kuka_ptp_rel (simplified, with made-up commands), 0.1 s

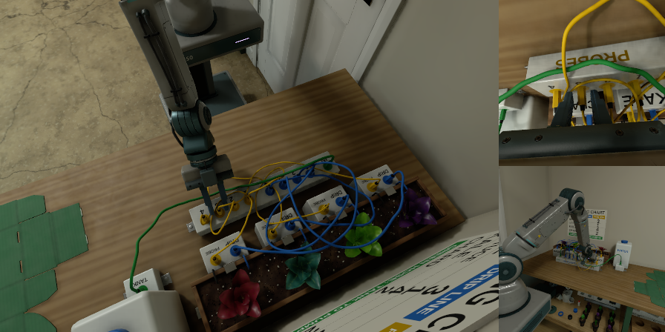R joints 32 44 18 107 4 -14 -21, 691 -174 66, 71 -9 -70, 12 99 -1, 25. Torso joints 459. Camera 891 -186 714, -37 18 -91, 43 90 0

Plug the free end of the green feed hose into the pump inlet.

PTP_REL {A1 0.70, A2 -1.67, A3 0.49, A4 1.76, A5 -0.17, A6 -0.06, A7 0.25}
